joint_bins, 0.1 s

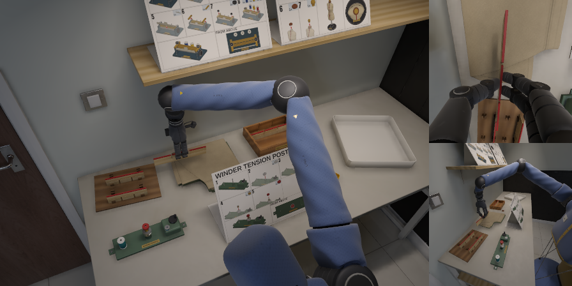R joints 121 13 -124 81 -70 34 -20, 877 -41 122, -1 -1 -100, -100 8 1, 0, tips 0 -10 176, 15 10 178, -15 9 178. Torso joints 503. Base. Camera -87 212 1184, 64 -28 -71, -40 -92 0

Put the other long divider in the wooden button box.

132 135 124 135 131 128 126 0 128 128 128 128 128 128 128 128 128 127 128 128 128
